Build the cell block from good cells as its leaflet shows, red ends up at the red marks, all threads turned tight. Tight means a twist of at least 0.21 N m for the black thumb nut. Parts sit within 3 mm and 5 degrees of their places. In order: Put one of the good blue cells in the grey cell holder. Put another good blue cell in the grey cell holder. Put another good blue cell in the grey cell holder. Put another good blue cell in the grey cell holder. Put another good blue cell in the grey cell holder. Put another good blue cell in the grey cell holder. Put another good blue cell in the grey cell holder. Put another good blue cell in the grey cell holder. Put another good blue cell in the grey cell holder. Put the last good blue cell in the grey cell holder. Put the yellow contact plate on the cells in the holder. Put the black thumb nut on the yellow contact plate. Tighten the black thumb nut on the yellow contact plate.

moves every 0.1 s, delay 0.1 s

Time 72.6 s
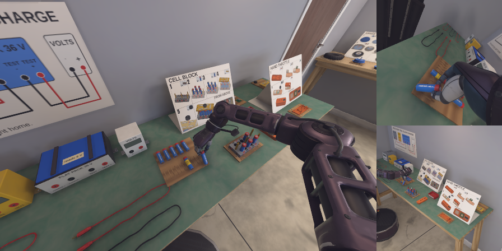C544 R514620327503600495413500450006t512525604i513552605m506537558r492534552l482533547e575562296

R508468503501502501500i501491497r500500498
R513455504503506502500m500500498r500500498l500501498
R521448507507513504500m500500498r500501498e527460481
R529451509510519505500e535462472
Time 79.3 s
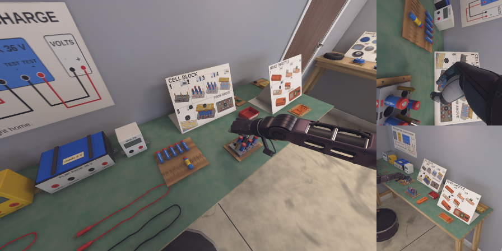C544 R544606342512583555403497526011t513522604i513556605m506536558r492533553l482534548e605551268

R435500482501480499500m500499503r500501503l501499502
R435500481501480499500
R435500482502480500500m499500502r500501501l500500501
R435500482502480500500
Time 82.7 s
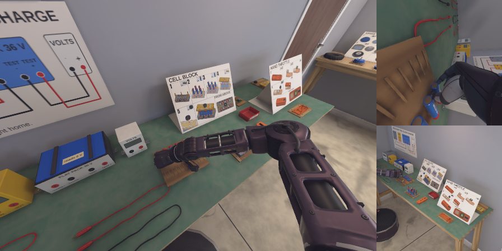C544 R469630322469579553414500449010t512523604i513556605m506536562r492534555l482533550e561567301

Rt500504500i500495500
Rt500501500i500497499
Ri501496499m500500499r500500499l500500499
Rt501502499m500500498r500500498l500500498
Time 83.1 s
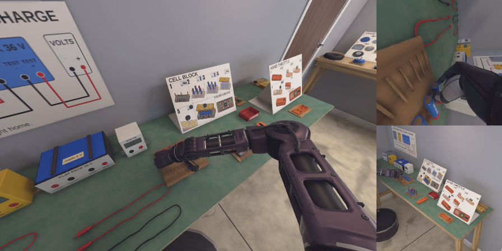C544 R469630322469579553414500449007t512524605i513553606m506536562r492534555l482533550e561567301

R499498500i501498499
R499494501i500498499
R498489503
R496486504
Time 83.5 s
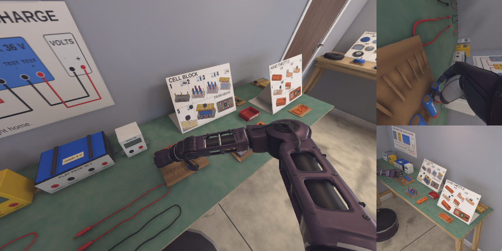C544 R468628323469579553414500449007t513524604i513553605m506536560r492534553l482533548e560565302

R495485506501500500500
R494485508
R493487510
R492489511501500501500e493494502
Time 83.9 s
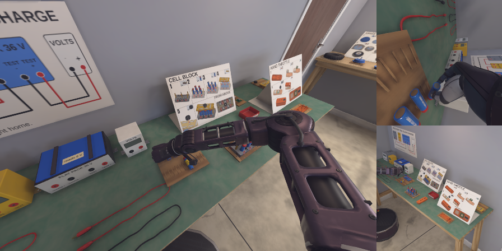C544 R467623326469578554414500449007t513525604i513553605m506536560r492534553l482533548e559560302

R493492509e496502501
R496496504e500506500
R499498501
hold
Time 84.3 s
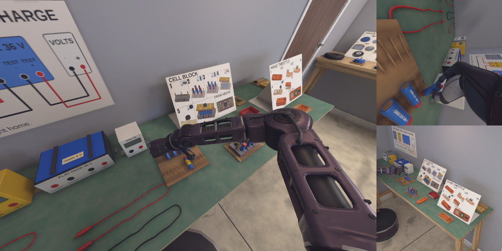C544 R465620329468578554414500449007t513525604i513553605m506536560r492534553l482533548e557559303

hold
hold
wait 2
R500501499t499502500m500500499r500501499
hold
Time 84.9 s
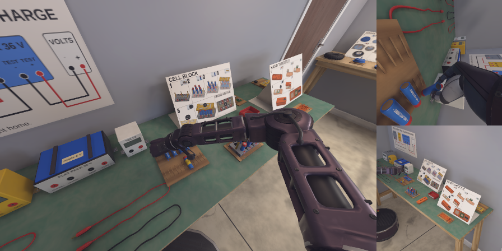C544 R465619329468578554414500449007t513525604i513553605m506536560r492534553l482533548e557559303

hold
hold
Rt500505498i500496499l500500499
R499498499m500500499r500500499
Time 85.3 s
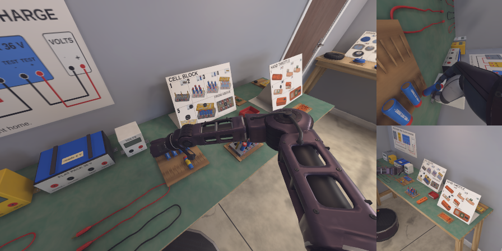C544 R465620329468578554414500449007t512524604i513552605m506536559r492534553l482533548e557559303

R501493499t500505499l500501499
R504485500m500500498l500501499
R513473501498502499500
R524464502497505498500
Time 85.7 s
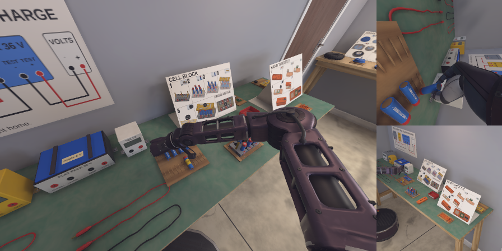C544 R466616329468578554414500449006t512525604i513552605m506536558r492534552l482534547e560556302

R541466504494511497500e532471487
R554474505490515496500i501495499r500500499e541474481
R561480506488518496500t501506499i501494499m500501499l501500499e543480477
R563481507487519496500t501507498i501493498r499501498e542485474
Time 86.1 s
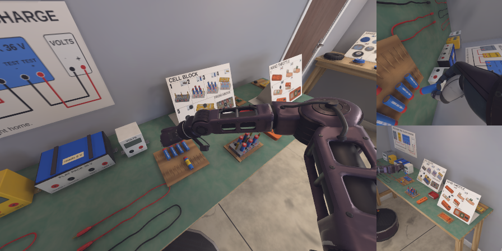C544 R484605331480584550407500464006t512525604i513552605m506536557r492534551l482534546e575547295

R563482508487519497500t501508498i501492498m500500498l500500498e540489472
R564482508487519498500t501509497i501491497m500500498r500500498e538493470
R564484507487519499500m500500498r500501498l500500498e534496470
R565486508487519499500m500501498l500501498e530498471
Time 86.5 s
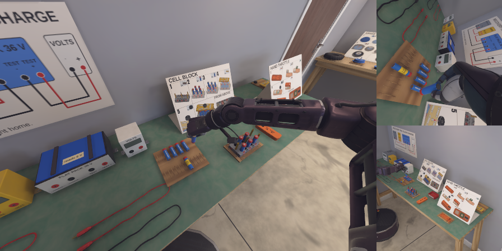C544 R511598334495592538401498490006t512526604i513552605m506537555r492535549l482534545e590543283

R566489508486519500500r500501498e527501472
R566492509487518501500e524503473
R567495509487518502500e520505476
R567497509487519502500e517507478
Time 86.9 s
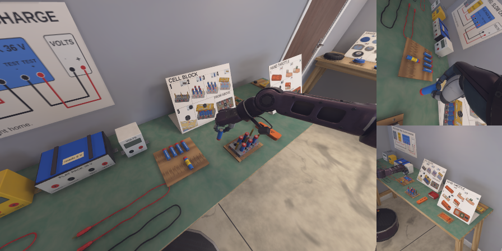C544 R537594337501598521401497515006t512526604i513551605m506538553r492536547l482535543e600544273

R564498507488518503500e513506483
R557499506490515503500e509504487
R541504505493511502500
R525510503496507501500t501508498i501493498
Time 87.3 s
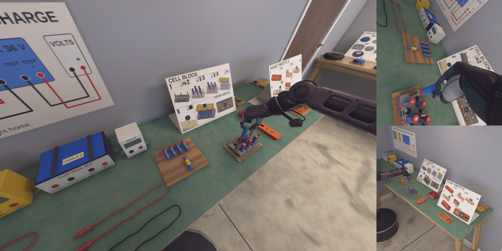C544 R561593339499600506407497537006t512526604i513551605m506538553r492536547l481535543e604546268

R511511501498504500500t501507498i501494498
R503509500t501504499i501497499m500499501r500500501l501500501
R499505500m500499502r500499502l501499502
Rt500503499r500499503
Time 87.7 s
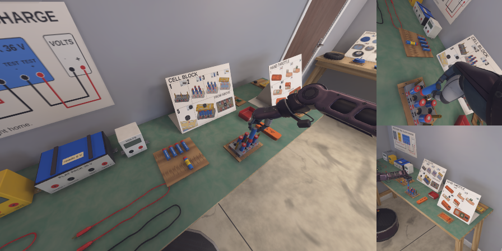C544 R566598340498600503409497542006t512526604i513552605m506537554r492536547l482535543e604548267

R499501499i500496499m500500502l500499502
R499500499
hold
hold
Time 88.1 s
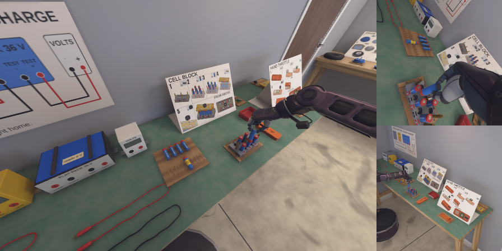C544 R566598340499600503409497542007t512525604i513552605m506537556r492535550l482534545e604549267

hold
hold
R498498499
hold
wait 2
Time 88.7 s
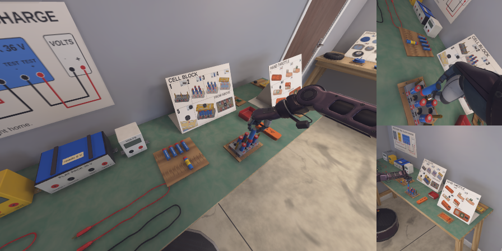C544 R566598340499600503409498542007t512525604i513552605m506537556r492535550l482534545e604548267

R499502500502500500500
R499506500504500500500
R499518500505500500500
R499528500504500500500
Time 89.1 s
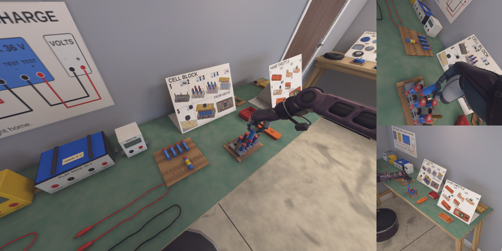C544 R566601340499600508409496542007t512525604i513552605m506537556r492535550l482534545e605550266

R499531500
R499526500
R499518499
R499511499
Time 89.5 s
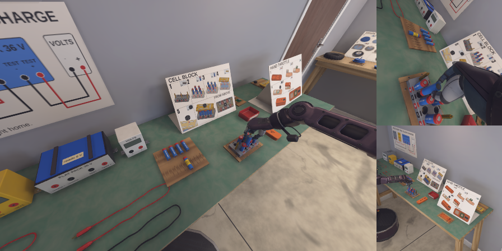C544 R566612341499600509409495542007t512525604i513552605m506537556r492535550l482534545e605556267

R499505499
hold
R499500499
hold
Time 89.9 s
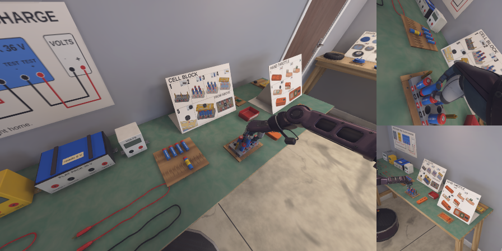C544 R566613341499600509409495542007t512525604i513552605m506537556r492535550l482534545e605556267

hold
R499500500
R499501500e499497501
R499502500
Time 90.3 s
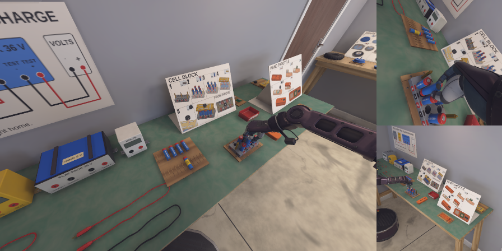C544 R566614341499600509409495542007t512525604i513552605m506537556r492535550l482534545e605556267

R499502500
R499503499
R499502499
R499503499
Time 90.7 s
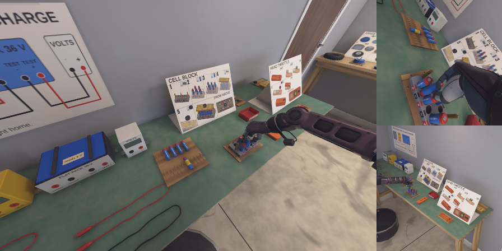C544 R566616341499600509409495542007t512525604i513552605m506537556r492535550l482534545e605557267

R499504499
R499505499
R499505500
R499505500
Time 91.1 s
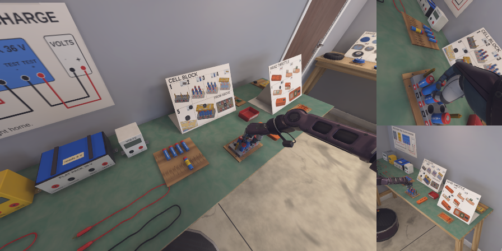C544 R566618341499600509409495542007t512525604i513552605m506537556r492535550l482534545e605558268

R498505499
R498505499
hold
hold
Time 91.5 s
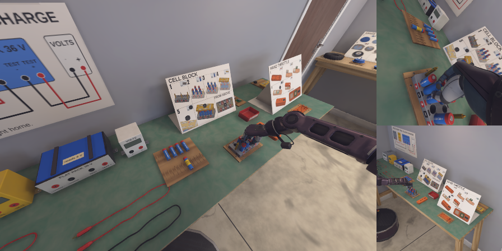C544 R566620341499600509409495542007t512525604i513552605m506537556r492535550l482534545e605559268

hold
Rt501503500i500497500m500500501
Rt500501500i500499500m500500501
Rt500499500i500501500m500500499
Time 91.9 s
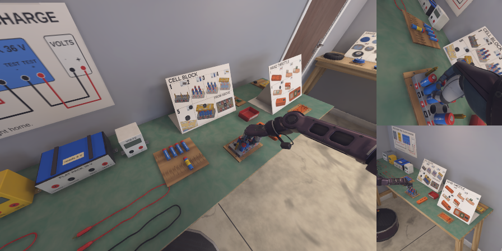C544 R566620341499600509409495542007t512525604i513553606m506537557r492535550l482534545e605559268

Rt500498500i500502500m500500499
hold
hold
R499498499i500501500m500500502r500500501l500500501
R499492499m500500504r500500502
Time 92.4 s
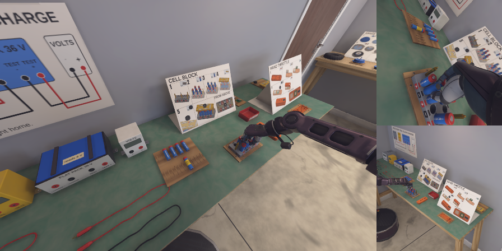C544 R566620341499600509409495542010t512523604i513555606m506537556r492535550l482534546e605559268

R498483499i500501500m499500504l500500502
R494470499501498500500m499500504r500500502l500500502
R484465497503496499500m499500502
R464473493506490497500m500500502r500500502l500500501e497484504
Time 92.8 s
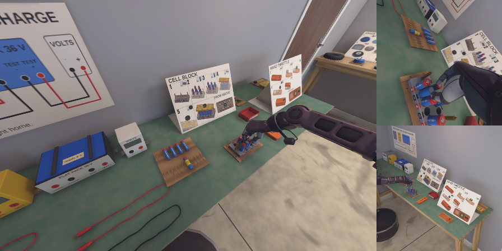C544 R564610340499599511408494539010t512523604i513556606m505537561r492535553l482534548e605555267

R445488490509484496500l500500501e493487510
R434497488511481496500e489491516
R432500488511481496500r500499501l501500501
R433500488512481497500
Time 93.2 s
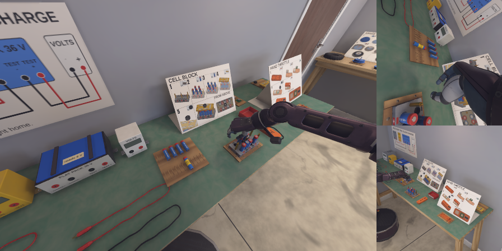C544 R544607337500597523402496519010t512523604i513556606m505537562r492535554l481533549e603551270

R434499488512480498500e479495525
R435500487512480500500r500500501l500499501e475495527
R435500488512480500500
R435500488512481501500
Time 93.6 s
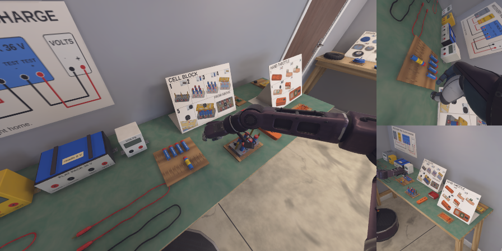C544 R514606333493592540401498488010t512523604i513556606m505537562r492534555l482533550e591547284

R434500488512480502500
R435501488512480503500e464504527
R438503489512481503500e462504525
R446512490510484504500e465510521
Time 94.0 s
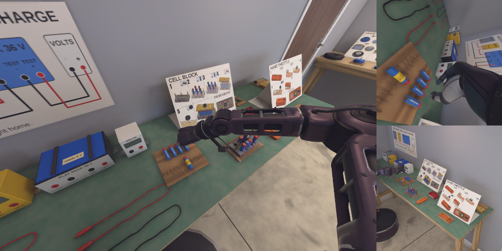C544 R488607329478584550408499461010t512523604i513556606m505537562r492534556l482532550e577549295

R457520492508487503500
R475523496505492502500
R488521498
R496515499501499501500
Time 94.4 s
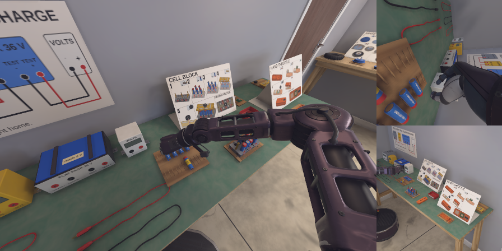C544 R476614327469579553413500450010t512523604i513556606m505537562r492534556l482532550e568555299

R499509499
R500505499
hold
R499501500
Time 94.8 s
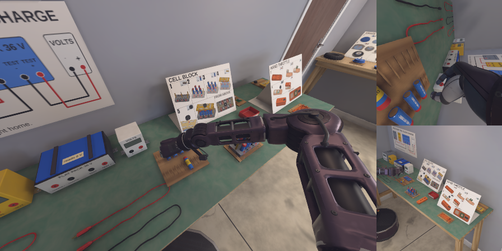C544 R476617327469579553414500450010t512523604i513556606m505537562r492534556l482532550e568557300

hold
R499500499
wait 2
R499503499
R499508499
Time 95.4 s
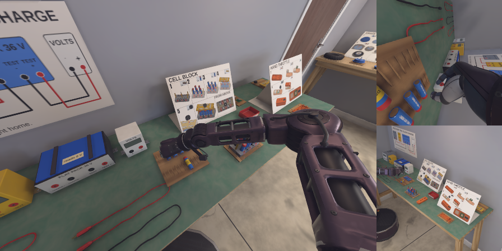C544 R476617327469579553414500450010t512523604i513556606m505537562r492534556l482532550e568557300

R498515499
R498523500
R499524500500500499500
R499520499
